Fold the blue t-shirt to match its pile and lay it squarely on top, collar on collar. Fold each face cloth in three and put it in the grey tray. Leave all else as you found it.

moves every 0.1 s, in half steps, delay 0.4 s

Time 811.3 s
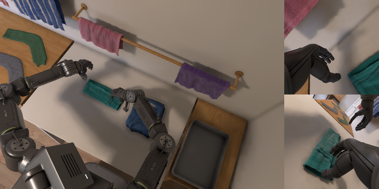C564 R482786377492600505416491553048t513509605i518569605m504570606r489570602l477572592e535731298 L439769412502600504456505410039t512486605i518435605m503435605r489434602l477433592e364722347

R500512497500494500500
R501512496
R501512496
R500512497
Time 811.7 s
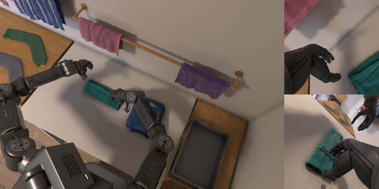C564 R481789377491599505414490550048t513509605i518569605m504570606r489570602l477572592e534733298 L439769412502600504456505410039t512486605i518435605m503435605r489434602l477433592e364722347

R500510497
R500510497
R503510497
R503512497
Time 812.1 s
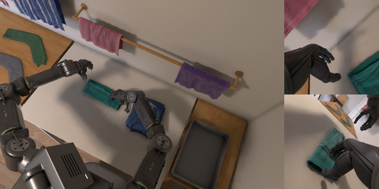C564 R481791377491599504413490547048t513509605i518569605m504570606r489570602l477572592e532734298 L439769413502600504456505410039t512486605i518435605m503435605r489434602l477433592e364722347

R501510496
R500506497
Rm499500500
hold
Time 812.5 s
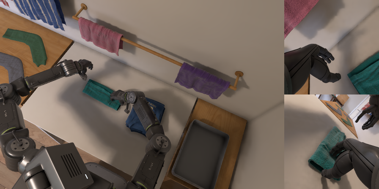C564 R481793377491599504412490547048t513509605i518569605m504570606r489570602l477572592e531735298 L439769412502600504456505410039t512486605i518435605m503435605r489434602l477433592e364722347

Ri500501500
hold
hold
R501504496
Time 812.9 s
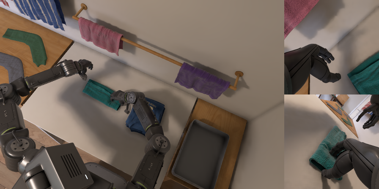C564 R481795377491599505412490547048t512509605i518569605m504570605r489570602l477572592e531736298 L439769412502600504456505410039t512486605i518435605m503435605r489434602l477433592e364722348

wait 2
Ri499500500
hold
R501504499
Rm500500499
Rt500501500r500498500l500498500
R500504497t500508500i500496500m500498500r500494500l500494500
R499502499t501516498i500492499m500496500
R499504499t502526494i500486498m500492499
R499504499t503528491i500482497m500489499r500495500l500496500
